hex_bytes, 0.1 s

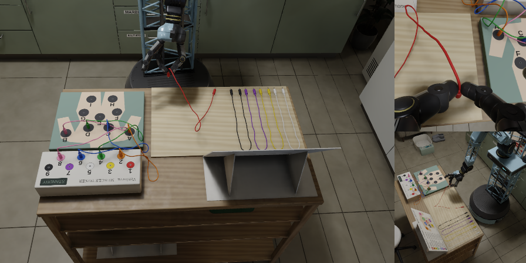R -59 989 1061, -7 80 -59, -100 -6 4, 1, tips 0 -15 176, 30 94 176, 0 10 178, -30 94 176. Base. Camera 1970, 5 80 60, 100 -6 0

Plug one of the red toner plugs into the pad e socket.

86F90F8608188337F4FFF800800800800800800800800800800800800800800800
